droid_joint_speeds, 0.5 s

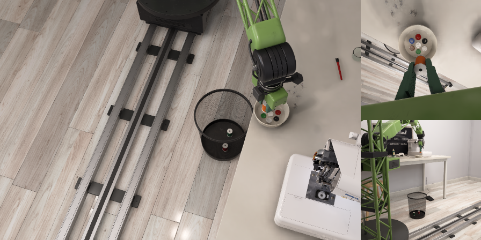R joints -2 62 52 0 66 78, 1129 36 834, 0 1 -100, 97 23 0, 23. Torso joints 552. Base. Camera 1718 -279 2062, -45 4 -89, 25 97 -8

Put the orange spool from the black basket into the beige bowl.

[0.00, 0.04, 0.06, 0.00, -0.09, 0.00, 1.00, 0.000, 0.000, 0.000, 0.000]
